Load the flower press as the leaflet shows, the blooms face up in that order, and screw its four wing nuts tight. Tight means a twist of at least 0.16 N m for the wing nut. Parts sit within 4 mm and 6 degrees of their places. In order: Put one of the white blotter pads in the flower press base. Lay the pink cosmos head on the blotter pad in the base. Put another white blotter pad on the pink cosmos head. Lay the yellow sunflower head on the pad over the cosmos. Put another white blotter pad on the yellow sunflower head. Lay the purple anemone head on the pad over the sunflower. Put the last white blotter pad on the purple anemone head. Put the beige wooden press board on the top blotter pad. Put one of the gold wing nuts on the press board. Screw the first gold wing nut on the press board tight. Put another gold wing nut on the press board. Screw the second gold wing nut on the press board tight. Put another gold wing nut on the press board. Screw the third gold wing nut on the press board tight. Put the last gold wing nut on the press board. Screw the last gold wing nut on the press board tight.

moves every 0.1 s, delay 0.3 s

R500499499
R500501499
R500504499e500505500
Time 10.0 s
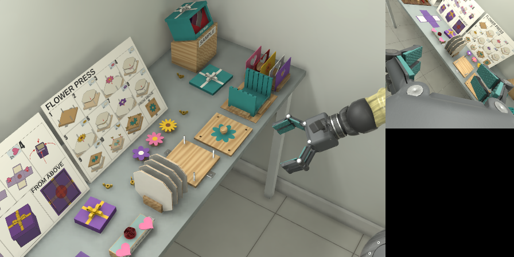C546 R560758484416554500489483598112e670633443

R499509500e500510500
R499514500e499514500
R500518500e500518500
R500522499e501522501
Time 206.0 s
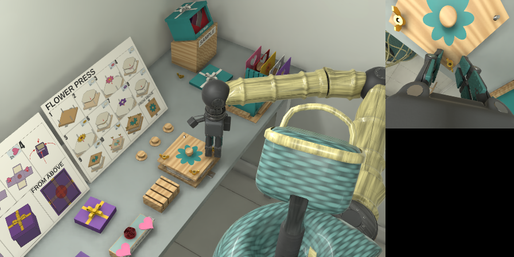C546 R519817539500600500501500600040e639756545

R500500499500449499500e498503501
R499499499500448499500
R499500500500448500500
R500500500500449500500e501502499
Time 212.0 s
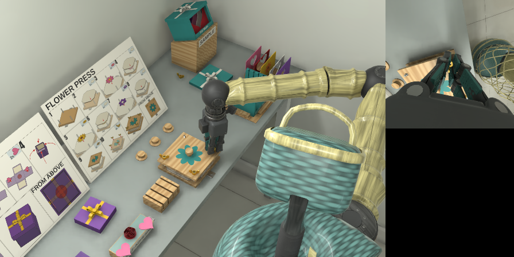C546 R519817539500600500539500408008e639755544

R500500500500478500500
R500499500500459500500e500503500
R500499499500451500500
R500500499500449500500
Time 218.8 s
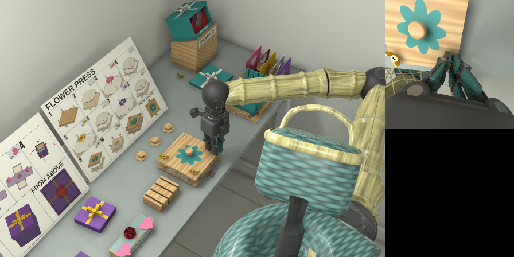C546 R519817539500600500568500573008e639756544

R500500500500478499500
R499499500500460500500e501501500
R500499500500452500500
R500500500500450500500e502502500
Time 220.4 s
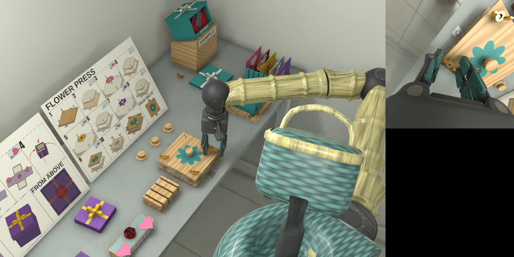C546 R519817539500600500400500502040e639757545

R500499500501499500500
hold
hold
R500500499500500500460
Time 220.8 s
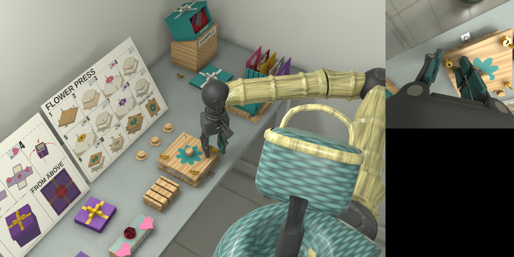C546 R519817539500600500404500470040e639757545

hold
hold
hold
hold
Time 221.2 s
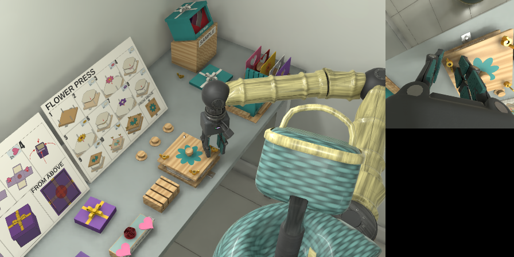C546 R519817539500600500405500470028e639757545

hold
R499500499500507500500
R499500499500526500500e498504501
R500500499500544500500
R500500499500552500500
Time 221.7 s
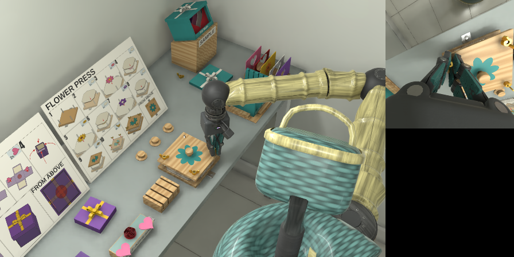C546 R519817539500600500405500470008e639757545

R500500499500553500500
R500500499500553500500e500502500
R500500499500552500500
R499500499500552500500
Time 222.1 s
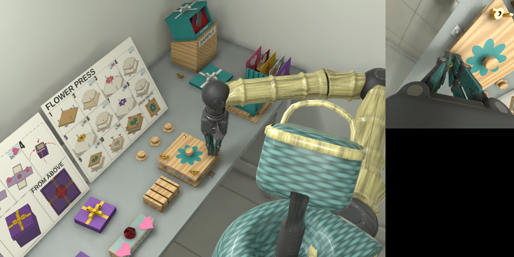C546 R519817539500600501403500525008e639757545

R499500499500551500500
R499500499500546500500e501501500
R500500499500540500500
R500500499500532500500
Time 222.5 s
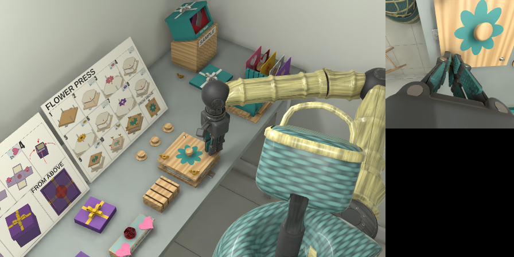C546 R519817539500600500449500586008e639757545

R500500499500524500500
R500500499500517500500
R500500499500511500500
R500500500500499500500
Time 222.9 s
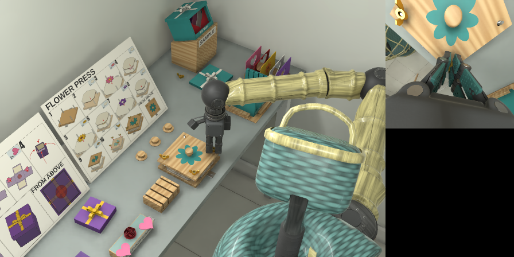C546 R519817539500600500510500599008e639756545

hold
hold
hold
hold
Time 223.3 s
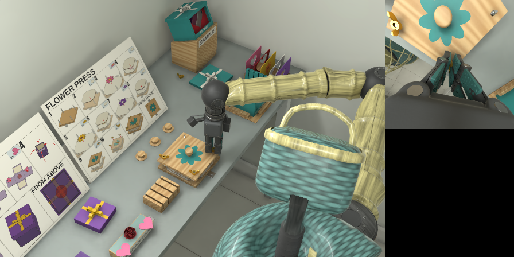C546 R519817539500600500517500599008e639756545

R500500499500501500532
hold
R500499500
R499499500
hold
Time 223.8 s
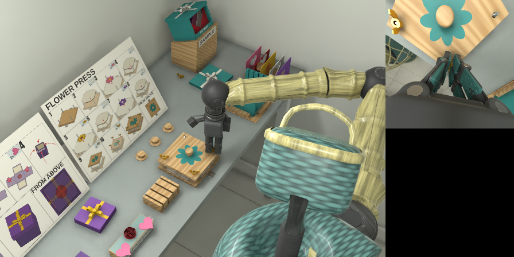C546 R519817539500600500516500599009e639756545

hold
R500498500
R500491500
R500481499
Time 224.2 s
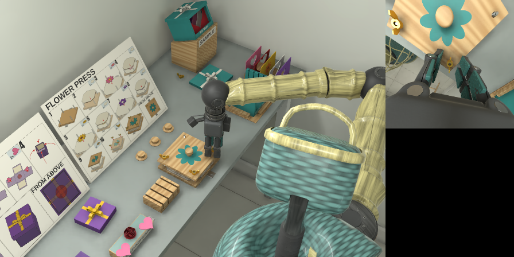C546 R519817539500600500517500599040e639756545

R500475499
R499473499
R499478500
R499485500e500497500
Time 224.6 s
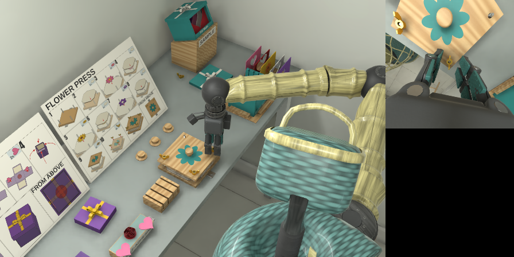C546 R519813539500600500517500599040e639754544

R500492500e500500500
Re500500500
hold
hold
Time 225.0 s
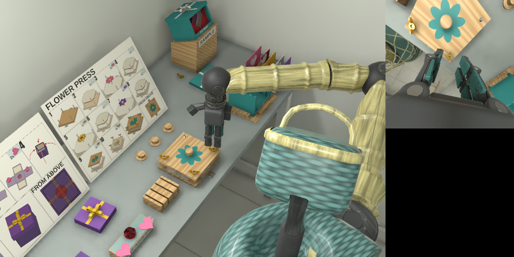C546 R519804539500600500517500599040e639751544

R498499513500502500500
R497499529500504500500
R496500546500507500500
R495499559500509500500e491504504
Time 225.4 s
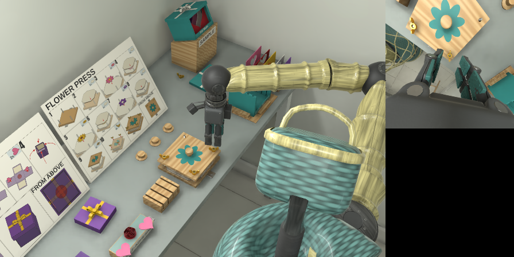C546 R519803541500600500518500598040e639751544

R494498567500509500500
R493499570501510500500
R493499571501510500500
R493499570502510500500e475501508
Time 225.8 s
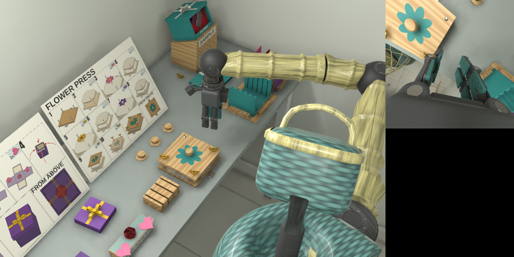C546 R517803561500600499528501596040e637751545

R494499571502510500500e473502508
R492500571502510500500e466500509
R485499569503508500500e458498509
R477499566505506500500e450500509
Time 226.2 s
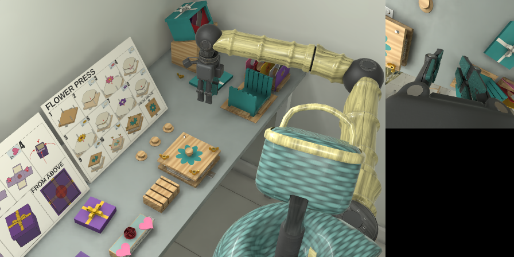C546 R514803591500600499541501591040e627751548

R467498561506503500500
R459499558507501500500
R456504553508500500500
R460511547508500500500
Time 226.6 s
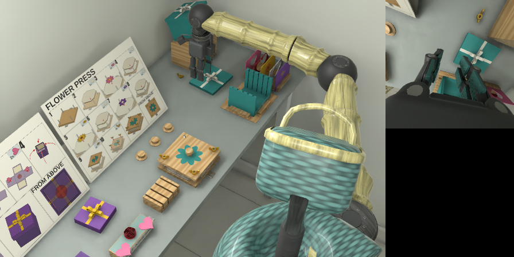C546 R507803621500600501551500586040e609751552

R474523530
R488533514504500500500
R497531504
R498521500
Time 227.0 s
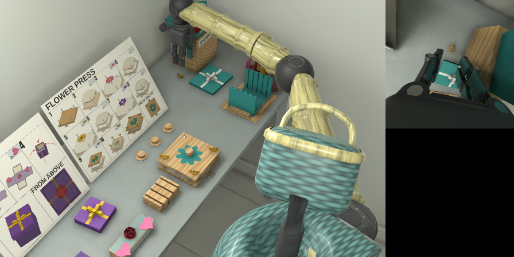C546 R489808643500600508552493585040e573753552

R498510499
R499502499
hold
hold
